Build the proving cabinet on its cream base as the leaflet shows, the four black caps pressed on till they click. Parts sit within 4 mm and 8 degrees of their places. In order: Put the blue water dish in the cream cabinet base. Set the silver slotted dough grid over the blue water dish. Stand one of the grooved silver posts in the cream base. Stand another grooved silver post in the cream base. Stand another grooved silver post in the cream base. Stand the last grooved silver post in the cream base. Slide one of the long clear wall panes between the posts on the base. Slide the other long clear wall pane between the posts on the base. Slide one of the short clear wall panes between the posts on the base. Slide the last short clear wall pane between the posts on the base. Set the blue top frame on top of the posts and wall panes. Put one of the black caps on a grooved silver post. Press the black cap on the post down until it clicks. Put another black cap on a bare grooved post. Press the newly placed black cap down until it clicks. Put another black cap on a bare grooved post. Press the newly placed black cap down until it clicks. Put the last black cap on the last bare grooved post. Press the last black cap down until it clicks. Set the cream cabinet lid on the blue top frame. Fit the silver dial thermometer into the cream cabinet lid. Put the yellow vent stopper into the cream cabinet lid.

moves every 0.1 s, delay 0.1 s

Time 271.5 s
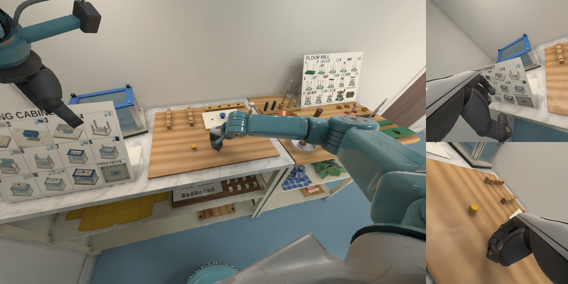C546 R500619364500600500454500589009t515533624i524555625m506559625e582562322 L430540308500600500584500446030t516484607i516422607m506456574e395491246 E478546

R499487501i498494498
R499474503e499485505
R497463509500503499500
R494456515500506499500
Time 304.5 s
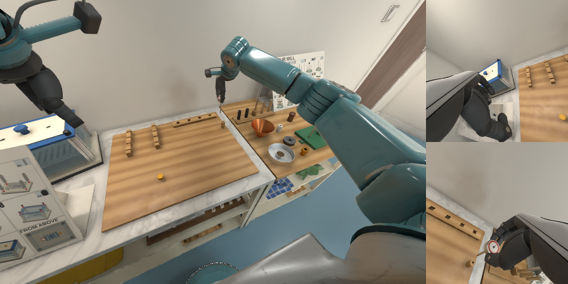C546 R504576401500600500483500599026t515525624i524566626m507566625e564544331 L430540308500600500584500446030t516484607i516422607m506456574e395492246 E478546

R473457492500494500500
R475458492500495500500
R479463492500495500500
R482468494500496500500
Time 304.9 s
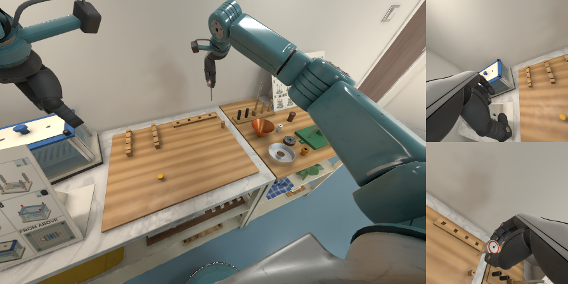C546 R493558398500600500475500597026t515525624i524566626m507566625e555535331 L430540308500600500584500446030t516484607i516422607m506456574e396491246 E478546

R485475496500497500500
R488482497500498500500
R494490498
hold
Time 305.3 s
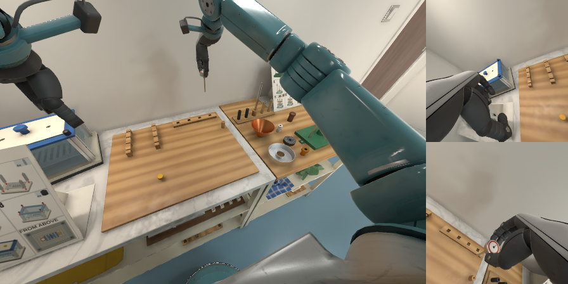C546 R487548396500600500471500596026t515525624i524566626m507566625e547528330 L430540308500600500584500446030t516484607i516422607m506456574e396491246 E478546

R500499500
hold
B500501501
B503505507
B507513519
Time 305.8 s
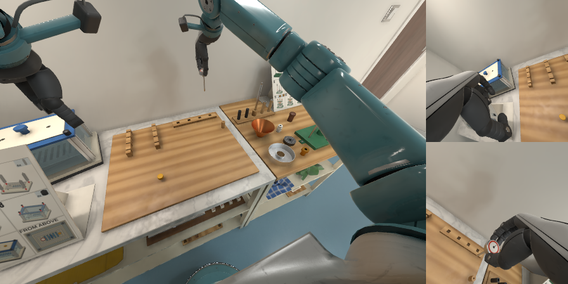C546 R487548396500600500471500596026t515525624i524566626m507566625e547527330 L430540308500600500584500446030t516484607i516422607m506456574e395491246 E478546

B511523532
R496501500500499499500 B514531544
B518539554
B520545563
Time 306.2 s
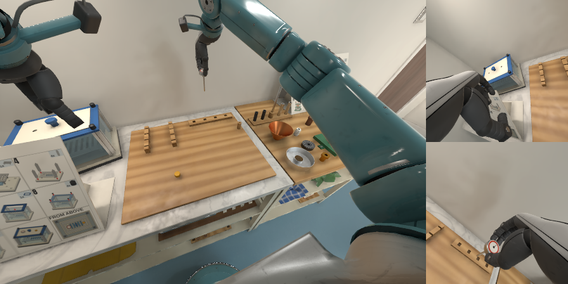C546 R487548396500600500471500596026t515525624i524566626m507566625e546527330 L429540308500600500584500446030t516484607i516422607m506456574e395491246 E478546

B522549569
R498499499 B522551573
B522552574
B522551572
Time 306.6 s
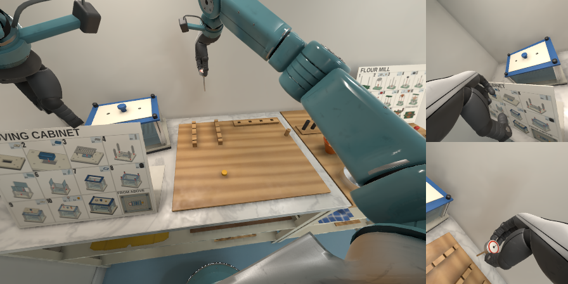C546 R487548396501600499470501595026t515525624i524566626m507566625e547527330 L430540308500600500584500446030t516484607i516422607m506456574e396491246 E478546

B521548568
B519543562
B517537554
B514530543
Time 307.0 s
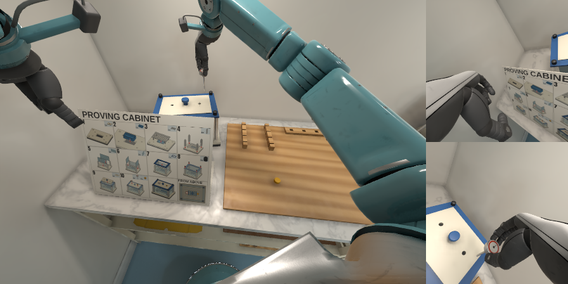C546 R487548396501600500470501596026t515525624i524566626m507566625e547527330 L430540308501600500584499446030t516484607i516422607m506456574e396491246 E478546

B511522531
B507513519
hold
hold
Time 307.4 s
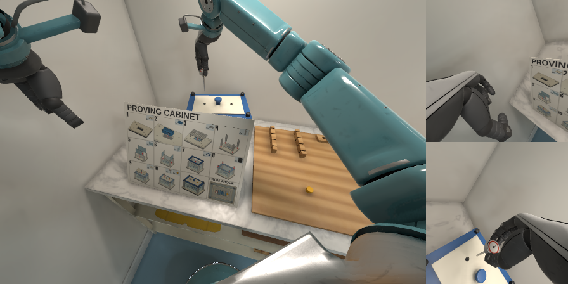C546 R487548396501600500470501596026t515525624i524566626m507566625e547527330 L430540308501600500584499446030t516484607i516422607m506456574e396491246 E478546

R504510499 B500500500
R502519499
R501521500500500501500
R502517500
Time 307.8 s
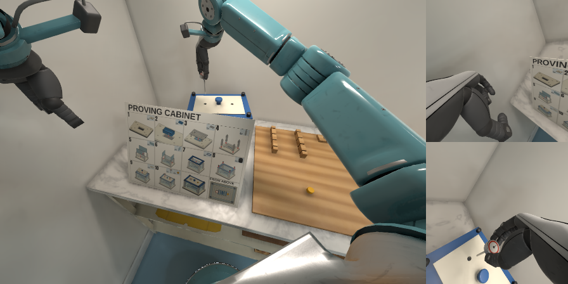C546 R488552396501600500470500596026t515525624i524566626m507566625e549530331 L430540308500600500584500446030t516484607i516422607m506456574e395491246 E478546

R503510499
hold
R499500500
hold
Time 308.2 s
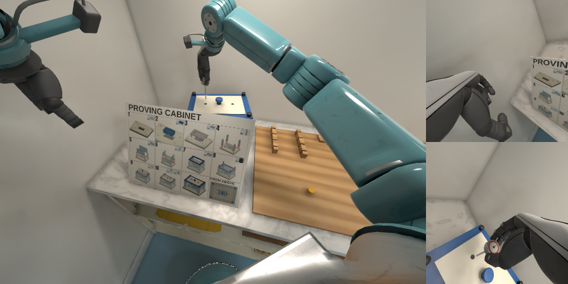C546 R488556395499600500470500596026t515525624i524566626m507566625e551533331 L430540308500600500584500446030t516484607i516422607m506456574e395491246 E478546

hold
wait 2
R501500500t503520495i499489497m499491497
hold
hold
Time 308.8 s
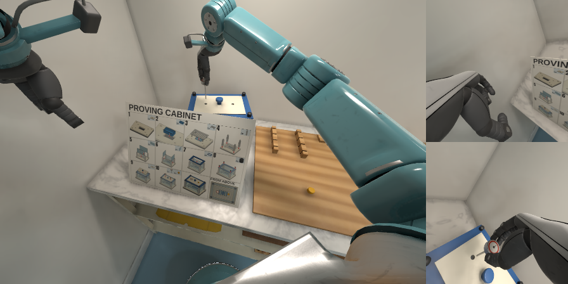C546 R488556395500600500470500596026t515525624i524566626m507566625e551533331 L430540308500600500584500446030t516484607i516422607m506456574e396491246 E478546

hold
R499504500
R498509500499500499500
R498512500
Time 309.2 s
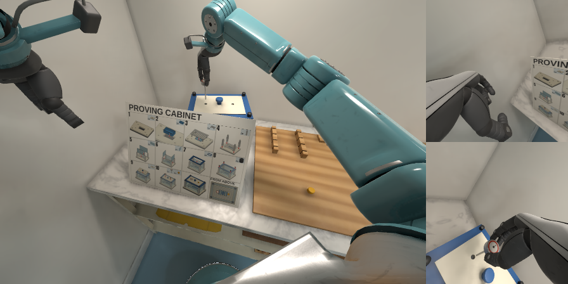C546 R488558395500600500471500596025t516525625i525566626m506565625e551534331 L430540308500600500584500446030t516484607i516422607m506456574e395491246 E478546

R499513500
R500515500
R500518500
R500521500
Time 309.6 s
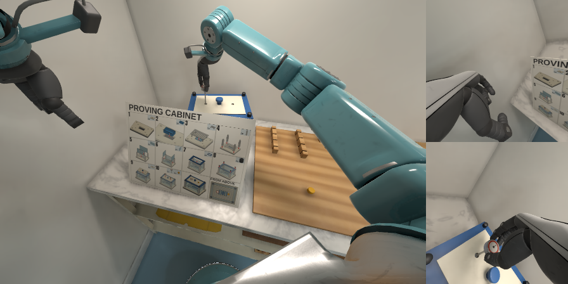C546 R488564395500600499471501596025t516525625i525566626m506565625e551537331 L430540308500600500584500446030t516484607i516422607m506456574e395491246 E478546

R500523500
R501523500
R501520500
R500512500
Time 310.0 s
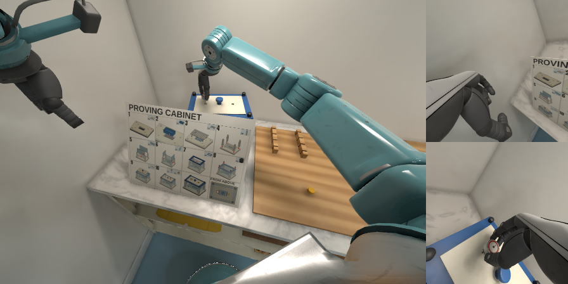C546 R488573395500600499470501596025t516525625i525566626m506565625e553542331 L430540308500600500584500446030t516484607i516422607m506456574e395491246 E478546

hold
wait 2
R500500500
R500502500
R500504500t501519495m500493498
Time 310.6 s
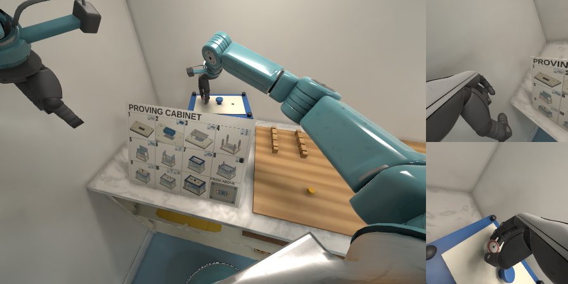C546 R488575395500600499470501596025t516525625i525566626m506565625e553544331 L430540308500600500584500446030t516484607i516422607m506456574e395491246 E478546

R500505500
R500506500
R500506500e502500500
R500506500
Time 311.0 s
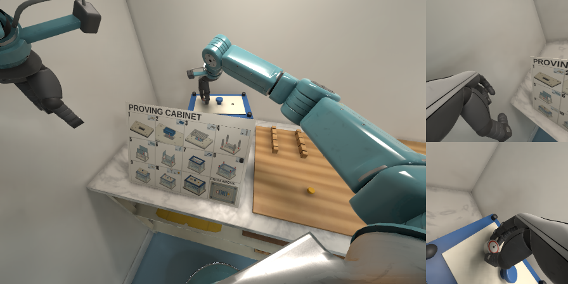C546 R488577395500600499470501596025t515525624i525566626m506566626e554545331 L430540308500600500584500446030t516484607i516422607m506456574e395491246 E478546

R500503500
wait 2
Rt501511497i499494498m500495498
Rt500501500i500499500m500499500
Rt500499500i500501500m500501500
R500500500t500499500i500502500m500502500
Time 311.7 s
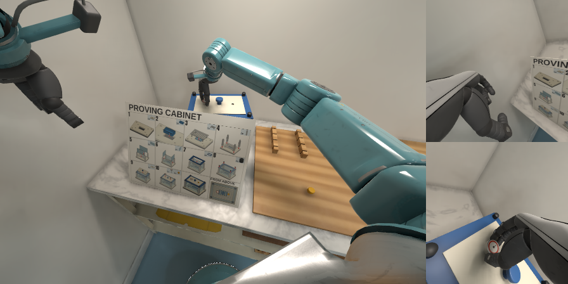C546 R488579395500600499470501596028t515524625i525567626m506566626e554545331 L430540308500600500584500446030t516484607i516422607m506456574e395491246 E478546

Rt500499500i500502500m500502500
Rt500498500i500503500m500503500
Rt500493500i500508500m500508500
Rt500493500i499509500m500509500
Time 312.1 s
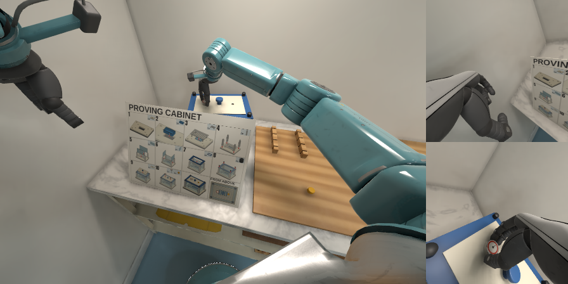C546 R488579395500600499470501596033t515522625i525570626m506569626e554545331 L430540308500600500584500446030t516484607i516422607m506456574e395491246 E478546

Rt500496500
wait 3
Ri500499500
hold
R500496500
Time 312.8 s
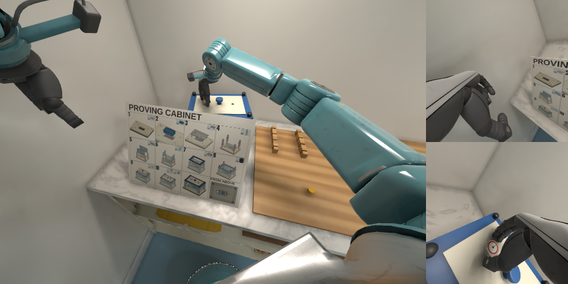C546 R488579395500600499470501596046t515516625i524578626m506578626e554545331 L430540308500600500584500446030t516484607i516422607m506456574e395491246 E478546

R500486500
R502477496
R507473489501498500500
R512476482500496500500t500505500i500495500m500495500
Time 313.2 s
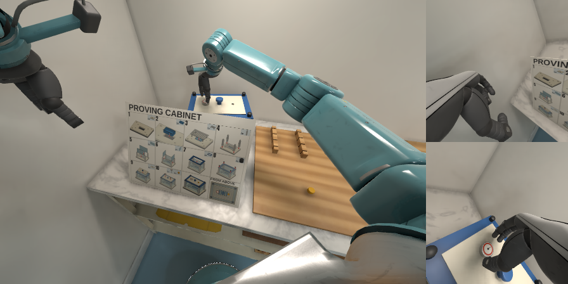C546 R489572394500600499470501595046t515516625i524577626m506578626e554542331 L430540308500600500584500446030t516484607i516422607m506456574e396491246 E478546

R515484477500496500500t500505499i500496499m500497499
R515492477500496500500t500502500
R513497480499496500500t500503499i500497499m500498499
R509499486499497500500t500508499i499495500m500495499
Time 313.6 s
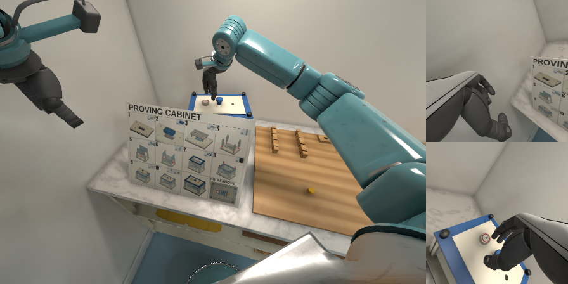C546 R495566385500600500464500593038t515520624i524573625m506574625e564542331 L430540308500600500584500446030t516484607i516422607m506456574e395491246 E478546

R504500493t500501500i500501500m500500501
Rt500506499i500498500m500498500
Rt500496501i500502501m500501501
Ri500501500
B498500497
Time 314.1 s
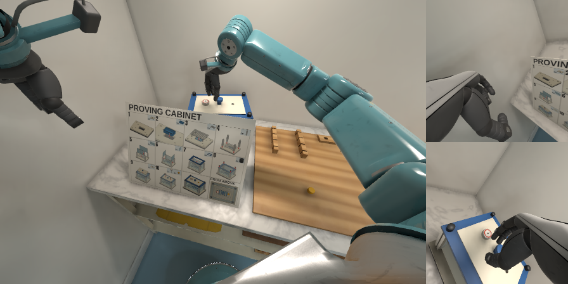C546 R497566382500600500463500593030t515525624i524571625m506572625e568542330 L430540308500600500584500446030t516484607i516422607m506456574e395491246 E478546

Ri500501500 B491499487
B480498472
B469497457
B460497445
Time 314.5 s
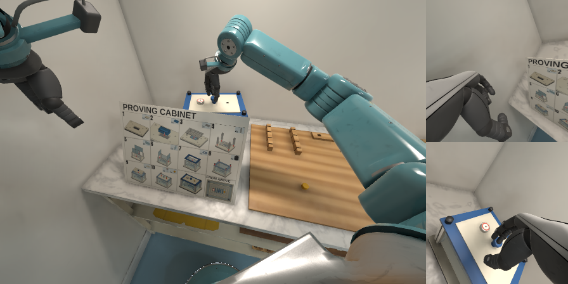C546 R497566382501600499463501593036t515521625i524572625m506572626e568542329 L430540308501600500584499446030t516484607i516422607m506456574e396491245 E478546

B454497436
B452497432
B452497432
B454497436
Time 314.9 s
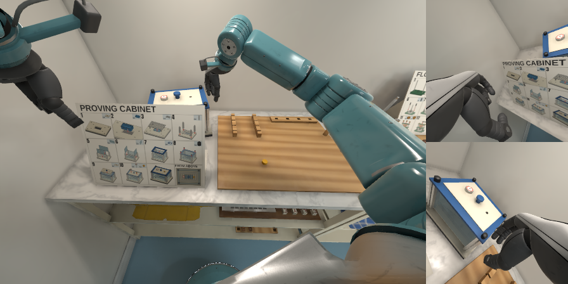C546 R496566383500600500463501593036t515521625i524573626m506572626e568542330 L430540308500600500584500446030t516484607i516422607m506456574e395491246 E478546

B460497443
B468497454
B477498467
B488499482
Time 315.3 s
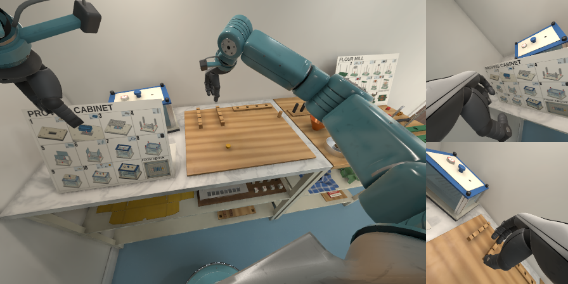C546 R496566383500600500463500593036t515521625i524572626m506572626e567542330 L429540308500600500584500446030t516484607i516422607m506456574e395491246 E478546

hold
hold
hold
hold
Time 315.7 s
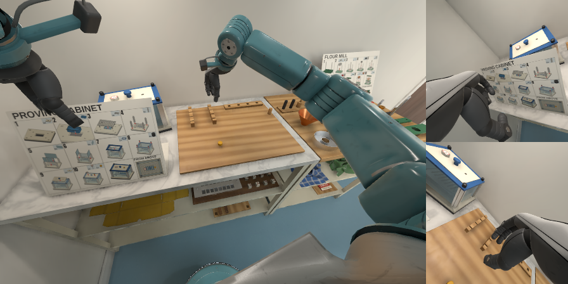C546 R496566382500600499463501593036t515521625i524572626m506572626e568542330 L430540308500600500584500446030t516484607i516422607m506456574e396491246 E478546

hold
hold
hold
R502510497500499500500
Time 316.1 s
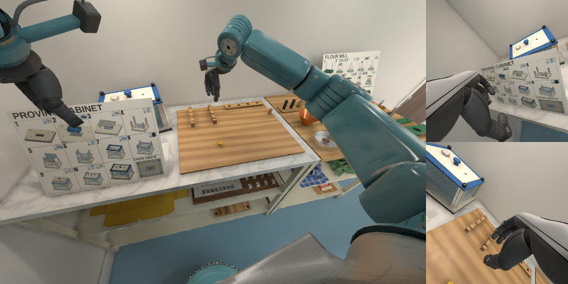C546 R496566383500600500463501593036t515521625i524572626m506572626e568542330 L430540308500600500584500446030t516484607i516422607m506456574e396491246 E478546

R504521493
R507534490500498500500
R509542487500497500500
R510548485500497500500
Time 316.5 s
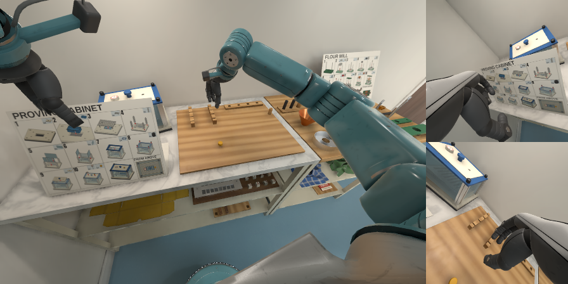C546 R498574380500600500461500592036t515521625i524572626m506572626e572547329 L430540308500600500584500446030t516484607i516422607m506456574e395491246 E478546

R510550485500497500500
R509549485500497500500e519518489
R508545486
R507538488500498500500
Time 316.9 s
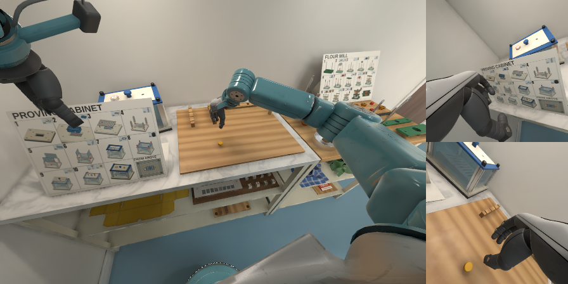C546 R502595374500600500457500590036t515521625i524572626m506572626e580556325 L430540308500600500584500446030t516484607i516422607m506456574e395491246 E478546

R506531490
R504522493500498501500
R503515496
R502507498
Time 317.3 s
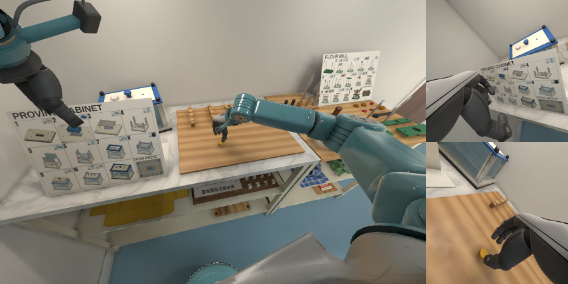C546 R505608369500600500455500589036t515521625i524572626m506572626e585561321 L430540308500600500584500446030t516484607i516422607m506456574e395491246 E478546

R500502499
hold
hold
R500508500
R500515500500500499500t500504500i500497500m500496500
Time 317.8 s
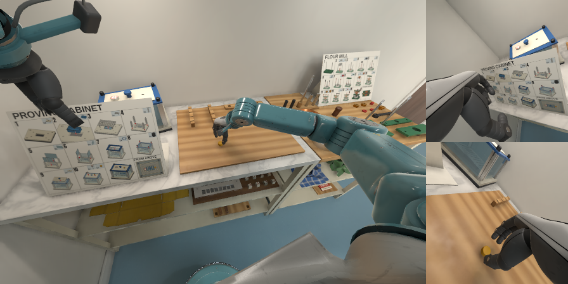C546 R505610369500600500454500589036t515521625i524572626m506572626e585562321 L430540308500600500584500446030t516484607i516422607m506456574e395491246 E478546

R500517500t500506500i500494500m500494500
R500514501t500506500m500494500
R501508501t500505500i500494500m500494500
Rt500505500i500494500m500494500
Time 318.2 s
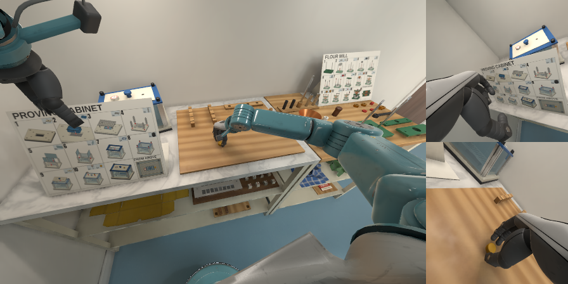C546 R505616369501600500454500589026t515526625i524568626m506567626e584565320 L430540308500600500584500446030t516484607i516422607m506456574e395491246 E478546

Rt500505500i500494500m500494500
Rt500505500i500494500m500494500
R500500500t500501500i500494500m500494500
Rt500505498i500498499m500498498
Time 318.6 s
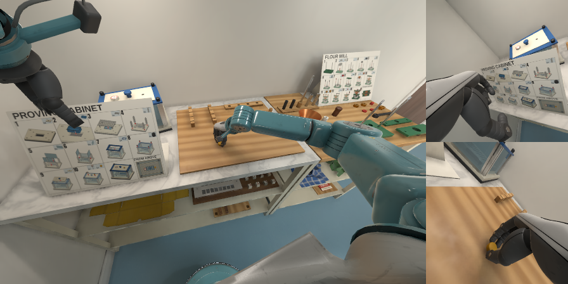C546 R505617369500600500454500589015t515530625i524561626m506561626e584565320 L430540308500600500584500446030t516484607i516422607m506456574e395491246 E478546

Rt501512496i499496498m500496497
Rt502519494i499495497m500495496
R500498500i498493497m500493497
R499487501t501516495i498492497
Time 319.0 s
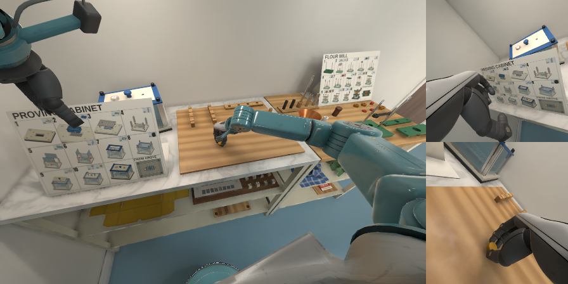C546 R505617369500600500454500589013t516532624i524561625m506560625e584565320 L430540308500600500584500446030t516484607i516422607m506456574e395491246 E478546

R499473503500501500500t501515495
R496461509500504500500e494483509
R494453516499506500500e488480512
R492450522499507500500e481479514
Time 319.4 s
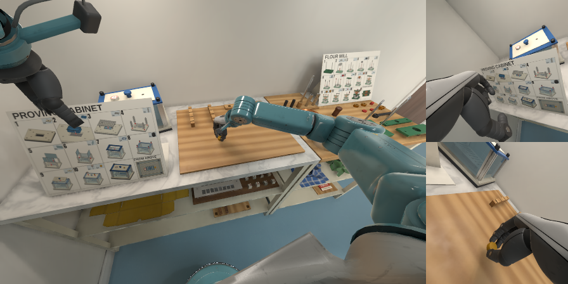C546 R504607371500600500456500590012t515533624i524561625m507560625e583561322 L430540308500600500584500446030t516484607i516422607m506456574e395491246 E478546

R491449524500508500500e477479514
R491450524501509500500e475478513
R491451523500509500500
R492456521500508500500
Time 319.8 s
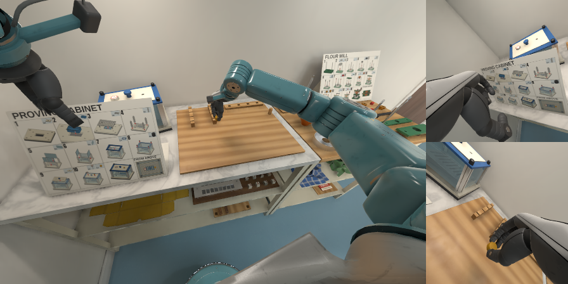C546 R501586380500600500467500594012t515533624i524561625m507560625e574552327 L430540308500600500584500446030t516484607i516422607m506456574e396491246 E478546

R493462518500507500500
R495471514501505499500
R496478511501503499500
R497488506501502500500
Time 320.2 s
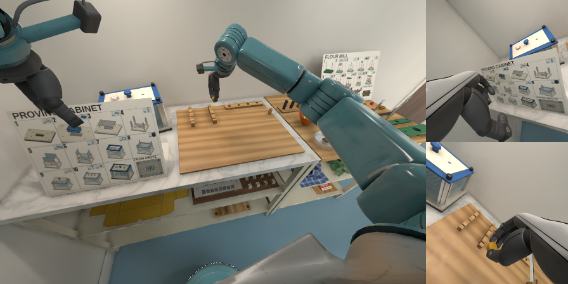C546 R498569388500600499477501597012t515533624i524561625m507560625e564543331 L430540308500600500584500446030t516484607i516422607m506456574e396491246 E478546

R499496502
hold
hold
hold
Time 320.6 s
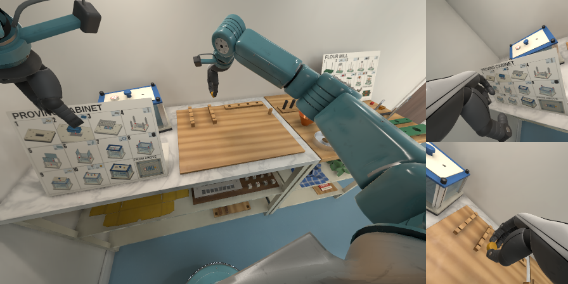C546 R497566390500600500479500598012t515533624i524561625m507560625e562542331 L430540308500600500584500446030t516484607i516422607m506456574e395491246 E478546

hold
hold
R499501501
hold
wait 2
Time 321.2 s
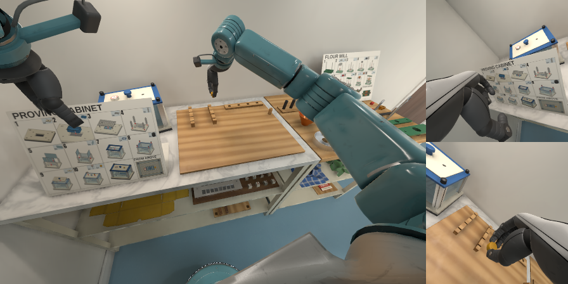C546 R497566390500600500479500598012t515533624i524561625m507560625e562542331 L430540308500600500584500446030t516484607i516422607m506456574e396491246 E478546

B504500504
B513501516
B526502533
B539503548
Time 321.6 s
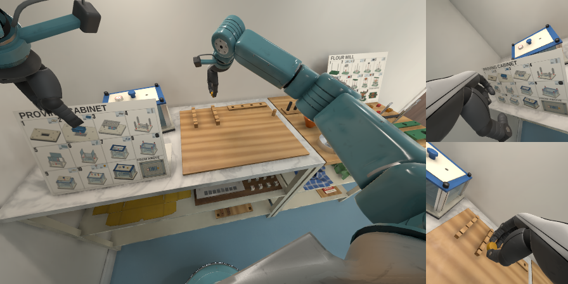C546 R497566390500600500479500598012t515533624i524561625m507560625e564542330 L429540308500600500584500446030t516484607i516422607m506456574e396491247 E478546

B548503559
B552504564
B551504564
R500499499 B547504559
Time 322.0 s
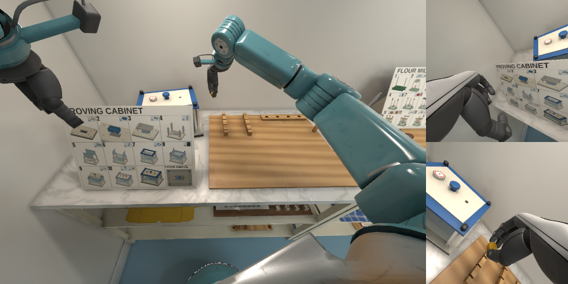C546 R497567390500600500479500598012t515533624i524561625m507560625e566542326 L430540308500600500584500446030t516484607i516422607m506456574e397491246 E478546

B540503550
B529502536
B515501520
hold
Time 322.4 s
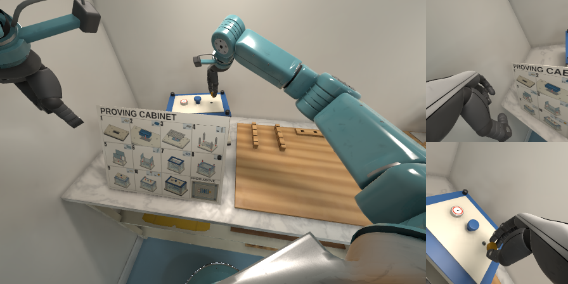C546 R497567390501600500479500598012t515533624i524561625m507560625e564542329 L430540308501600500584499446030t516484607i516422607m506456574e397491245 E478546

hold
hold
hold
hold
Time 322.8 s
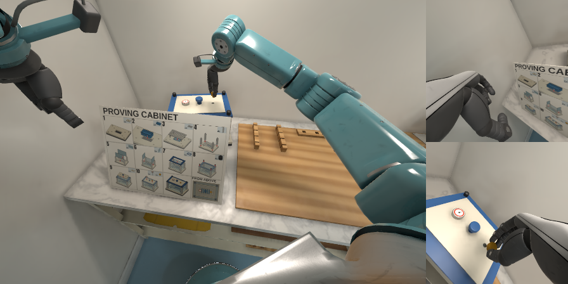C546 R497566390500600500479500598012t515533624i524561625m507560625e562542331 L430540308500600500584500446030t516484607i516422607m506456574e395491246 E478546

hold
Rm499491496
hold
hold
R499496510500504500500
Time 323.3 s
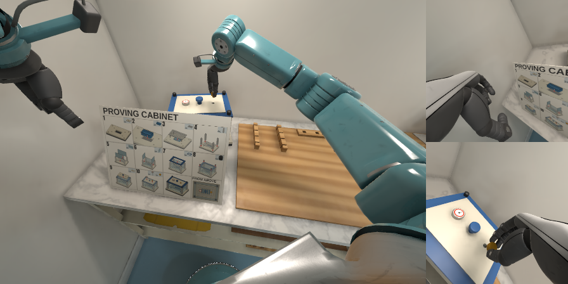C546 R497566390500600500479500598012t515533624i524561625m506560625e562542331 L430540308500600500584500446030t516484607i516422607m506456574e395491246 E478546

R498494518500507500500
R498504517500507500500
R499517512500505500500
R500521506
